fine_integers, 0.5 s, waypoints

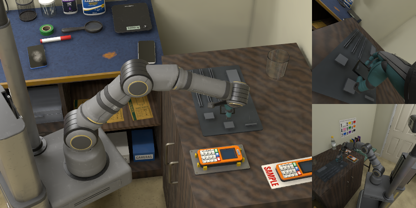R 544 -112 46, 2 2 -100, 59 81 3, 25, tips 13 13 91, 13 65 92, 5 37 60. Base. Camera -300 -1044 1305, 37 61 -70, 85 -53 -1
54399,-11240,4628,9677,29782,389,2518,1327,1299,9072,1322,6493,9168,509,3661,5951,0,0,0

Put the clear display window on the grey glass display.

47140,-21368,5010,7499,30479,451,2314,1332,1429,9063,1414,6345,9075,507,3661,5940,17,10,-1
